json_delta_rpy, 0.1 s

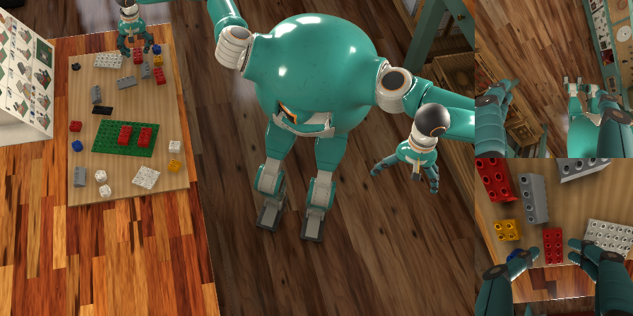R -30 -631 846, 2 -3 -100, 42 -91 3, 44, tips 0 -31 146, 12 30 146, -12 30 146. L 371 296 1032, 1 0 -100, 0 -100 0, 126, tips 0 75 145, 12 -74 147, -12 -74 147. Base. Camera 1152 112 2158, -53 -17 -83, -29 96 -1

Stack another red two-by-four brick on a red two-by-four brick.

{"right": {"position": {"x": 0.0, "y": -0.1, "z": -2.8}, "grip": 0.34}}
